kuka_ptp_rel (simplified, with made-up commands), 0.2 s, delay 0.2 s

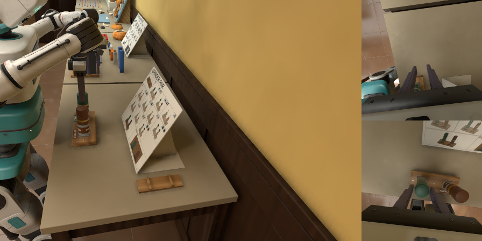R joints 118 -11 -100 95 -62 73 100, 285 127 139, 0 0 -100, -1 -100 0, 56. L joints 102 72 -81 126 -75 104 -32, 340 299 183, 0 0 -100, 100 2 0, 34. Torso joints 363. Base. Camera 320 -1003 693, 31 80 -51, 95 -30 11

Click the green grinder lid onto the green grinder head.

R: PTP_REL {A1 2.09, A2 1.35, A3 2.66, A4 -0.57, A5 2.23, A6 2.94, A7 -0.89}
